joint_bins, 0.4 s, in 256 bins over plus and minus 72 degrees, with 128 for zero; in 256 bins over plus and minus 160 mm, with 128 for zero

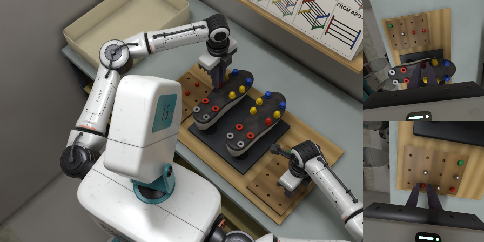R joints 103 66 -106 125 92 -84 -19, 368 -275 53, 0 0 -100, 97 -24 0, 25. L joints 111 15 -102 65 111 -93 -55, 546 88 187, 0 0 -100, 97 -24 0, 16. Torso joints 293. Base. Camera -190 -328 1344, 40 33 -85, 52 -85 -8

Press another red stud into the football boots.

126 128 127 127 126 130 128 50 126 128 128 129 127 130 128 0 128 128 128 128
